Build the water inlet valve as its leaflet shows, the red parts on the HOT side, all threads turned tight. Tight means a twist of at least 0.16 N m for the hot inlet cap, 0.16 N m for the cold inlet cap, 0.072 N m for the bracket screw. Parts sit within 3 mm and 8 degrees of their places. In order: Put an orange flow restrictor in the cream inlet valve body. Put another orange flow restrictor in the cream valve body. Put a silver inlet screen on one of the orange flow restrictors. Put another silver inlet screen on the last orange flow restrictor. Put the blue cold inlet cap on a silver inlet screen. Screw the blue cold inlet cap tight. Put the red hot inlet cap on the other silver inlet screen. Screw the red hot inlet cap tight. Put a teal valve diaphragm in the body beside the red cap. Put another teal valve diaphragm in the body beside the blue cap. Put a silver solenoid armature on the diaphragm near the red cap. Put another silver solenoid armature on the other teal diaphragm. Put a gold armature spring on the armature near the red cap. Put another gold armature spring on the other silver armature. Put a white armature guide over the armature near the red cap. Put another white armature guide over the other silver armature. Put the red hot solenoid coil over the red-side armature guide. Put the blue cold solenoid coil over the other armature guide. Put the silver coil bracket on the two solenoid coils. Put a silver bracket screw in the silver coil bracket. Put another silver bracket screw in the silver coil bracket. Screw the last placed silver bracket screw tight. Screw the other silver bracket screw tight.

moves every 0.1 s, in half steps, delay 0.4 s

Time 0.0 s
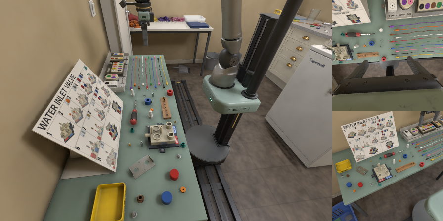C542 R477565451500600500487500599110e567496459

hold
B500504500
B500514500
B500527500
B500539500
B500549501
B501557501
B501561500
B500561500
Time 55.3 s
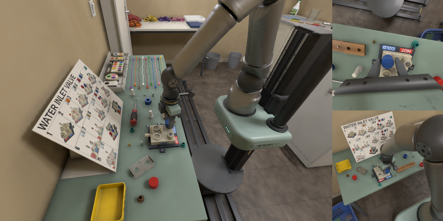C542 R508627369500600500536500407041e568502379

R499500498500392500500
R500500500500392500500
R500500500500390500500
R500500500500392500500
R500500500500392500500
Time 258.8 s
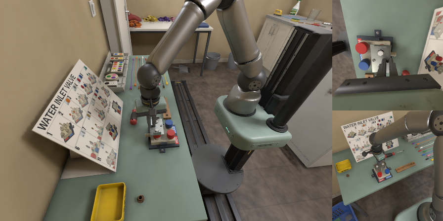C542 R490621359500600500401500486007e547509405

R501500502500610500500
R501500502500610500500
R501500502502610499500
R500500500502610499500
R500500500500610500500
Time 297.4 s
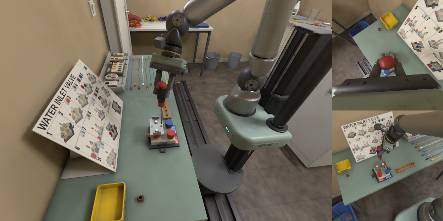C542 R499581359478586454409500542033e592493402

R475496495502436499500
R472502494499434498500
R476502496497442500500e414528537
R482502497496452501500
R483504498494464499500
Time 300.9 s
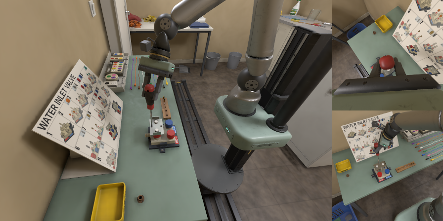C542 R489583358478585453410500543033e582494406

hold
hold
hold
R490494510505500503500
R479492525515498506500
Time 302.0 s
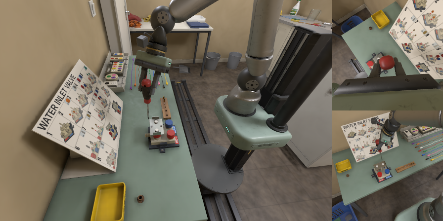C542 R484580364476590464409491540033e580495406

R466574541564488490500
R474580531563488485500
R480588526563490482500
R484592521562490481500
R489592514556492480500
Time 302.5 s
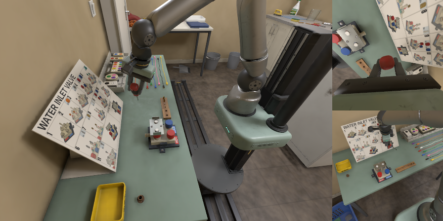C542 R471593381476596515405474519033e562501403

R493590511549494481500
R497580505539494484500
R498568501530496486500
R501550502521498491500
R500538503515498493500
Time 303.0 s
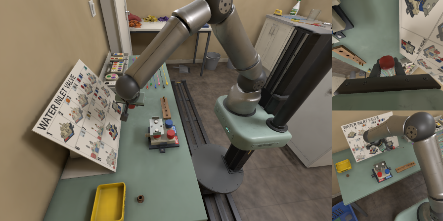C542 R465617388488576564401486497033e536520387

R500526500
R500516500
R502508499
R502502499
hold
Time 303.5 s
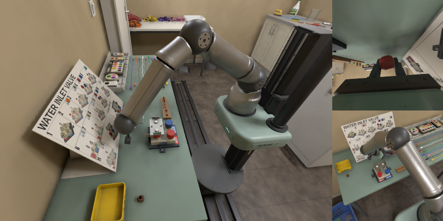C542 R464634389493558581400500492033e525538376

hold
R500506500
R500512500503500500500
hold
R500502500
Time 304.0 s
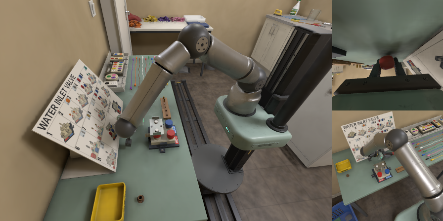C542 R465637389493557582400500492033e524540375

hold
hold
R500500500500500500510
hold
hold
hold
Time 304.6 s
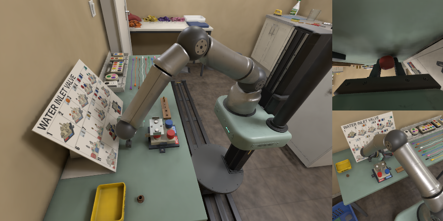C542 R464638389493557582400500492033e523541374

hold
hold
R500486500498500501507
R500468500495502504500
R503448500483510511500
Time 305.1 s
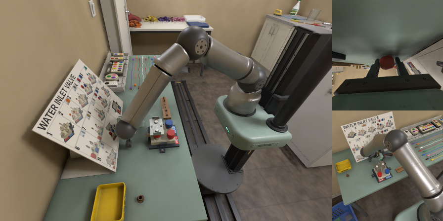C542 R464638389493557582400500492043e523541374

R503432500470520520500
R506420501456530525500e545416569
R509416498449536529500
R512416498446542528500
R515420496445546524500
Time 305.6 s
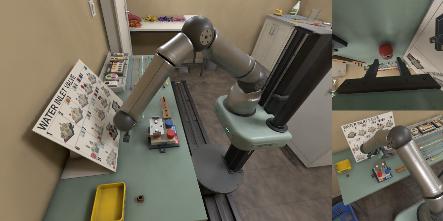C542 R465632389493561579400495495050e526535377

R520426496447548517500
R527430496450546512500
R535440492455542508500
R541454493461538503500
R542468492469530500500
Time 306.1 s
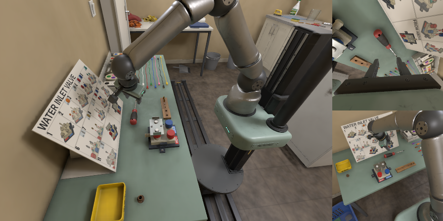C542 R468607389496591540412478542050e542513395

R541480493479522499500
R532492495486514499500
R522498495490508498500
R510500497496504498500
hold
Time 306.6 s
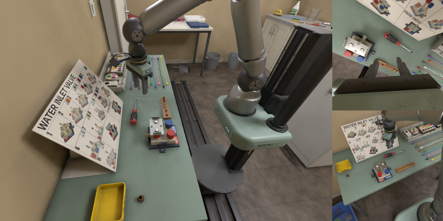C542 R478594387499600505434495575050e559502405

hold
hold
hold
hold
hold
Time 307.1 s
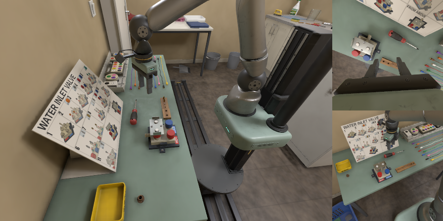C542 R482593386500600500439500579050e564500406

hold
hold
hold
hold
hold
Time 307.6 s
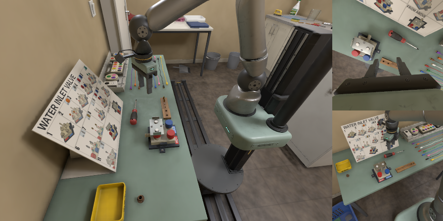C542 R482593386500600500439500579050e563500406

hold
hold
hold
hold
hold
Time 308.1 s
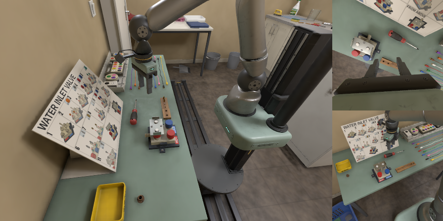C542 R482593386500600500439500579050e563500406

done
